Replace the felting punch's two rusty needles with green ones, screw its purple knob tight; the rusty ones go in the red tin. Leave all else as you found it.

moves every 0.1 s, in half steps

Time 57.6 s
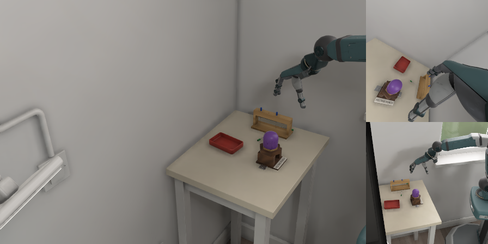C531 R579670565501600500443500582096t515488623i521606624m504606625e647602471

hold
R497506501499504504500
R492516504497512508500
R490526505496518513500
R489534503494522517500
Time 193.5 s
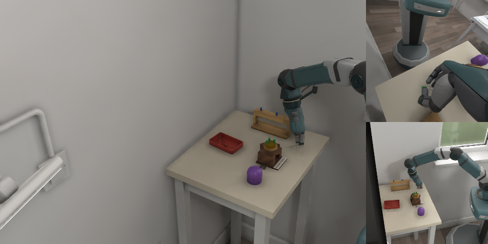C531 R599722584532588534480541411007t518531607i518563608m506543574e623631520

R501490503537580497500
R504488501535580503500
R504490501532580506500
R503492503528580509500
R503492503525578513500
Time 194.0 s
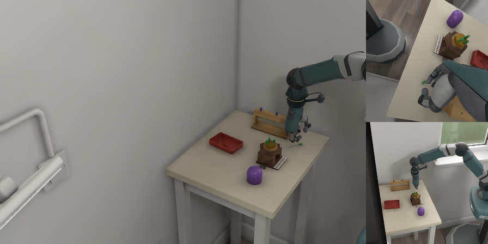C531 R601720585554580526429560464007t518531607i518563608m506543574e627623513

R502492501521568513500
R502494501516558514500
R502498501514552515500
R502498501514552515500
R502498501516560522500
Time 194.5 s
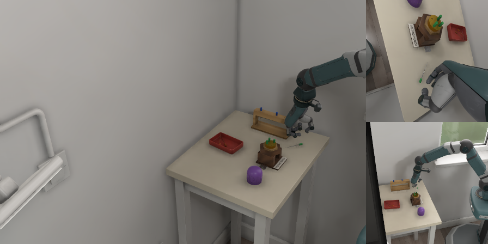C531 R601719584553584508416551518007t518531607i518563608m506543574e632617508

R503498499518570527500
R504498499517576533500
R504500499515578537500
R503500499514576540500
R503500497513572544500
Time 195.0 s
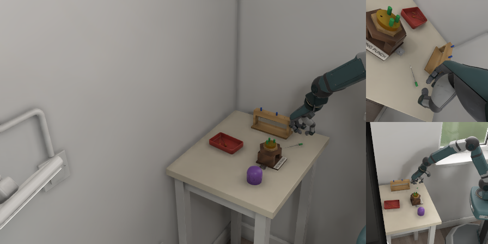C531 R601719584524597493439520577007t518531607i518563608m506543574e637611500

R504500499512568546500
R504500499510564545500
R503502499508552540500
R503502499506536532500
R502500501503520518500
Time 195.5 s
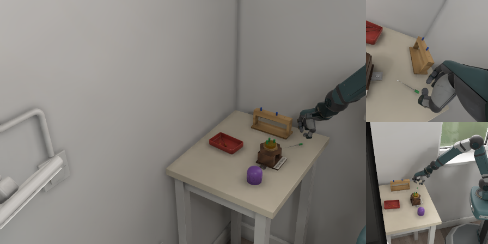C531 R600719583484599500483497598007t518531607i518563608m506543574e640609495

hold
hold
hold
R498520499
R496540499500498500500
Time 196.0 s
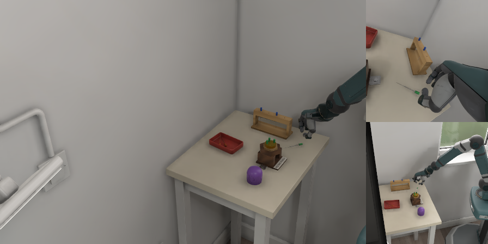C531 R600720583481598501486497599007t518531607i518563608m506543574e640609496

R494546500
R494540500
R496532499
R500524500
R500514500
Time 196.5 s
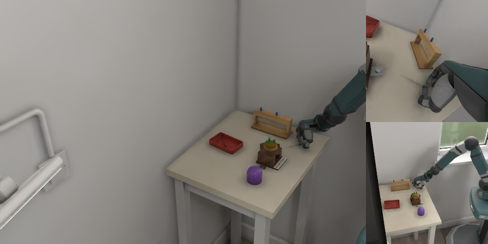C531 R599730583482598500485497599007t518531607i518563608m506543574e637613503

hold
hold
Rt500505500i501495500
hold
Ri501495500
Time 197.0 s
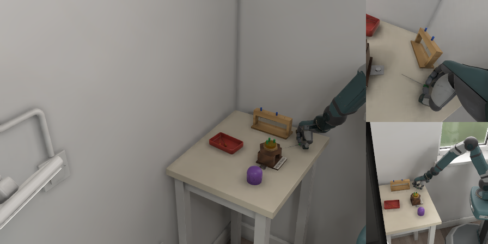C531 R599731583481598500485497599001t518535607i519559608m506543574e637613503

Ri500495500
Ri500495500
Rt500501500i500495500
Rt500498500i500499500
Rt500500498i500497498m500501499
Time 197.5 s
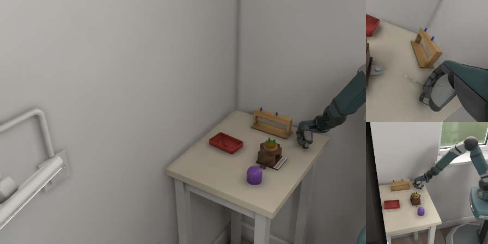C531 R599731583481598500485497599000t518536607i519554608m506543574e637613503

Rt501502498i501497498m500500497
Rt501504498i501495498
Rm500500497
Rt500505498m500500497
Ri501495497m500500497
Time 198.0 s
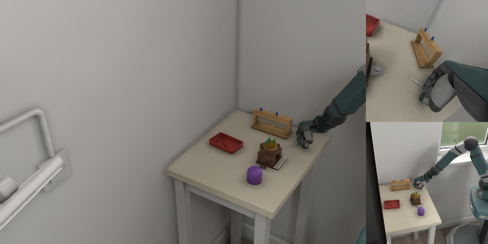C531 R599731583481598500485497599000t518536606i519553608m506543570e637613503

R500496500m500500497
R499476502501498498500m500500497
R499452502503496497500
R489442496505484491500m500500497
R476444490509470484500
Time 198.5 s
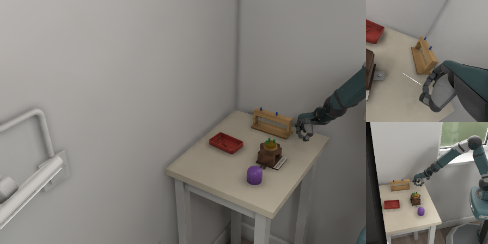C531 R597721583486599502477495597000t518536606i519553608m506543565e639610498

R462434481515454473500
R452420474519442466500m500501498
R445410469525434464500
R441410468527432463500
R442420466527432463500
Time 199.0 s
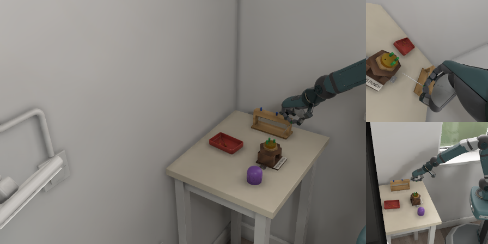C531 R585699577512596523426493567000t518536606i519553608m506544563e641605484

R444434467526434464500
R445460467528438465500
R447482468528440467500
R449494469529442470500
R451500469528444471500
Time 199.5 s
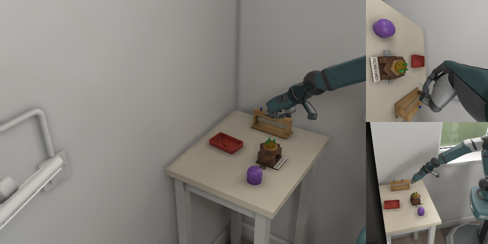C531 R572691570518580557402510516000t518536606i519553608m506544563e641603478

R453502470530446472500
R455504470530446472500
R463504473527454475500
R471502480521466482500
R483500488511480491500
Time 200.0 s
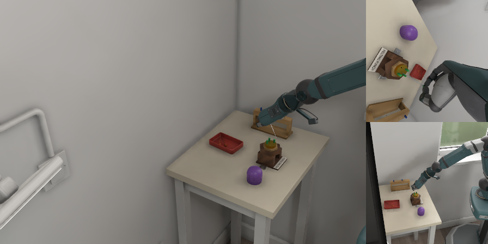C531 R562691565505561579407532482000t518536606i519553608m506544563e639603477

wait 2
R498500499500500500500
hold
R500500500
Rt500504499i500496498m500501500
Ri500497498
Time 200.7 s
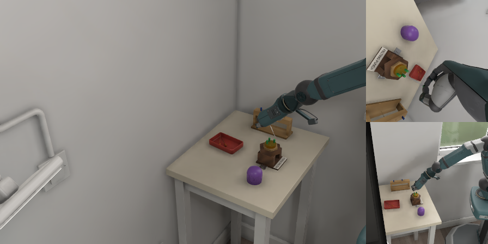C531 R562691565505561579407532481000t518536606i519553608m506545563e639603477

Rt500503499m500500501
Rm500499502
Rm500499503
hold
Rt500502499i500498499m500500502
R496500501498500499500
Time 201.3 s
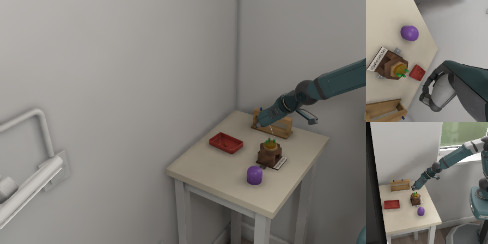C531 R562691565505561579407532481000t518536607i519553608m506544566e639603477

R491502501m500500502
R491506501498500499500
R493510502496500499500
R495516503
R496518501
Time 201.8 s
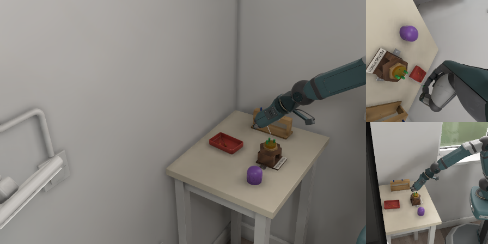C531 R560693565506563578408533480000t518536607i519553608m506544567e637604479

R497516501
R499516502
R499514502
R497510503
R497506503
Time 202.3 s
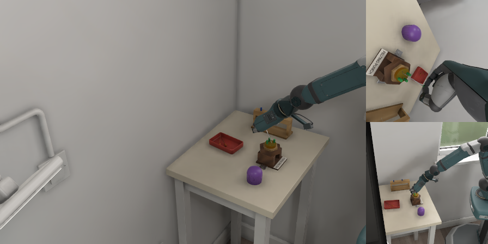C531 R559697566505563578408533480000t518536607i519553608m506544567e635605481

R496506505
R496506505
R496508505
R496506505
R497506503
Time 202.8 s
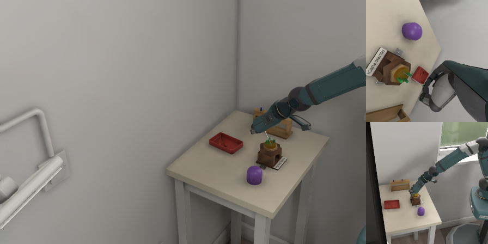C531 R558699567506563578408533480000t518536607i519553608m506544567e633606482

hold
R501502498502500501500
R506498494504500506500
R510494489510500509500
R513492485515498513500
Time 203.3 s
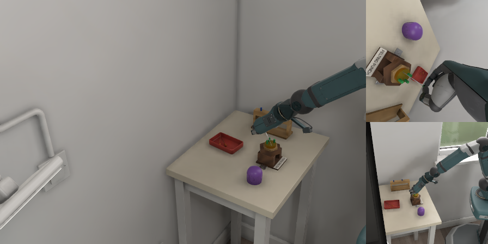C531 R559698566503560580406530481000t518536607i519553608m506544567e635605481

R511494485518498516500
R512496483521498520500
R513496481521498520500
R508498488513500513500
R503500497504500506500
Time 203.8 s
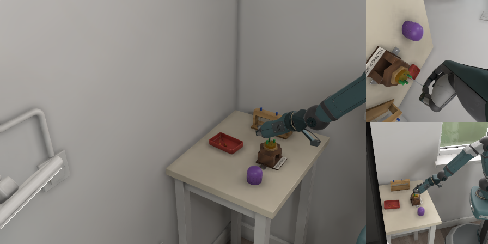C531 R561696562494546589403518484000t518536606i519553608m506544567e638604477

hold
hold
R506502496506500506500
R511504493513500513500
R511506491516500516500
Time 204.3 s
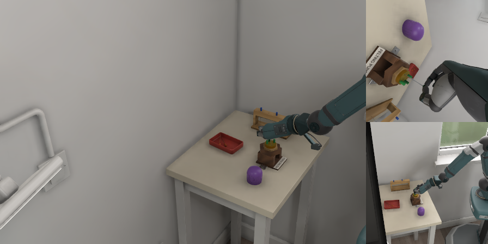C531 R562697561492541591402514485000t518536606i519553608m506544567e638604477

R511510491516500516500
R511514491516500516500
R511516491515500513500
R509520492511500510500
R506520496510500509500
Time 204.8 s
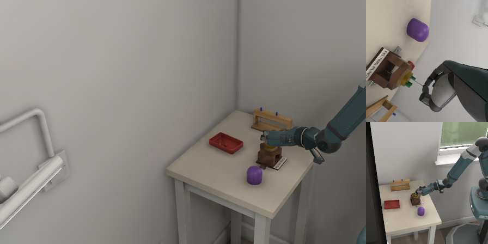C531 R565700559487527595401503486000t518536606i519553608m506544567e633606482

R503520497508500507500
R503522499505500504500
R501522498
R500520500
R500520500
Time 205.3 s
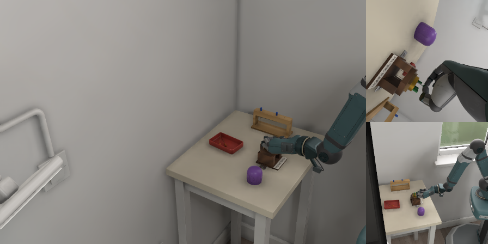C531 R565705558486523596401500486000t518536606i519553608m506544567e627609488

R500520500
R500516500
R500508500
Rt500501500i500499500
Rt500499500i500501500
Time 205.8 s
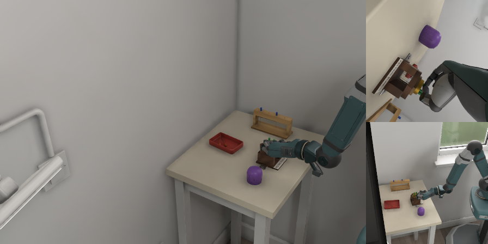C531 R565709559486523596401500486000t518536607i519553608m506544567e625611490

R500500500t500496500i500503500
Rt500494501i499506499
Rt500497500i499507500m500500502
Ri499505500
Rm500501503
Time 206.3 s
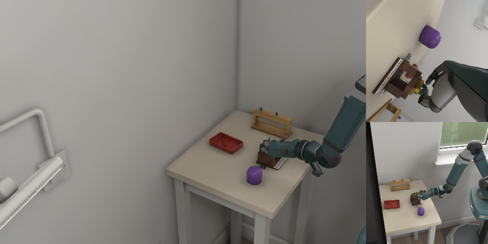C531 R565709559486523596401500486005t518532607i518560608m506544569e625611490

Rm500500502
Rm500500502
Rm500500502
Rm500500502
Rm500500502
R500498500m500500502
R500480500
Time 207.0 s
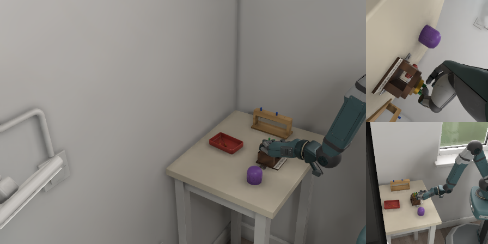C531 R565708559486523596401501486005t518532606i518561608m506544573e625611490

R499464496496500501500t500495500i500506499
R496468488489500501500t499485502i498517500m500500501
R488482479479498501500t497481510i497525514
R480490466466500501500t498475517i497533518
R472494451451500501500t498468514i499529512
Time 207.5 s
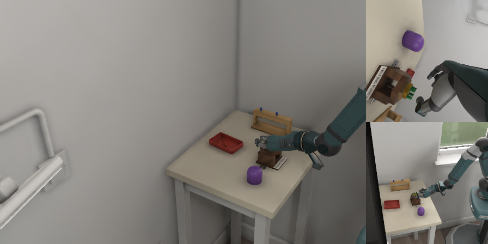C531 R562703553485542590401496486045t516509620i514594625m506544574e633605481

R464494438439504499500t501475507
R456494429432508496500t500486500i501506499
R455496424430514494500t500495499
R456498429436516489500
R462498441449516489500
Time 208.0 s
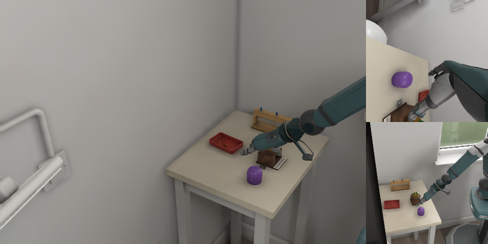C531 R552703534497585552400496500072t515488623i515605624m506544574e640603472

R473500455463514490500
R483502474481508494500
hold
R497500495
R501500498500500500500
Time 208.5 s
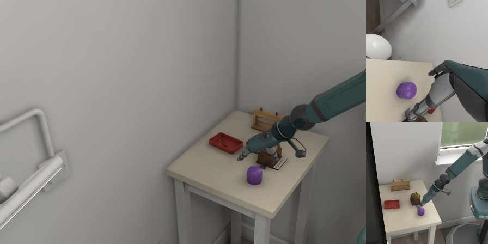C531 R549704529502591541400500505072t515488623i515605624m506544574e638603472

hold
R500500500i501500500m500500504
Ri503500500m499502520
Ri505501500m498522542
Ri505502500m498555545
Rm499554530
